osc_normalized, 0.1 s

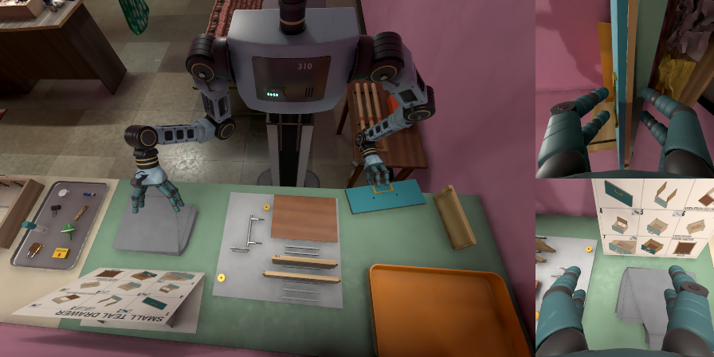R 410 -400 260, 64 5 -77, 9 -100 0, 112, tips 19 -66 131, 19 66 131, -19 66 131, -19 -66 131. L 174 391 9, 96 21 -17, -17 -4 -99, 42, tips 19 29 132, 19 -29 131, -19 -29 131, -19 29 131. Base. Camera 660 11 947, -47 -9 -88, -8 99 -6

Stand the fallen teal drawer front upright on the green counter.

[0.000, 0.000, 0.000, 0.000, 0.000, 0.000, -1.00, 0.000, 0.000, 0.000, 0.000, 0.000, 0.000, 0.000, 0.000, 0.000, 0.000, 0.000, 0.000, 0.000, 0.000, 0.000, 0.000, 0.000, 0.000, 0.38, 0.000, -0.037, 0.000, 0.000, 0.034, 0.000, 0.000, 0.031, 0.000, 0.000, -0.033, -0.002, 0.000, 0.000, 0.000]
